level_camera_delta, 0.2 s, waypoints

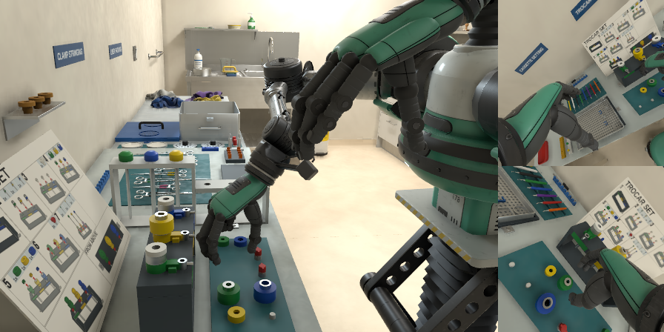R -20 378 647, 0 100 1, -89 0 -45, 56, tips 15 11 124, 23 82 125, 6 83 126, -10 40 66, -22 39 59. L 111 105 392, 0 100 0, 99 0 11, 96, tips 15 12 123, 21 -106 124, 4 -106 125, -13 -107 122, -28 -104 102. Base. Camera 483, 1 32 95, 100 -2 0

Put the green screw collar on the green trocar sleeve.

R493531499499483500500t500500500i501501500r500500499l500500499 L500500500 B500500500
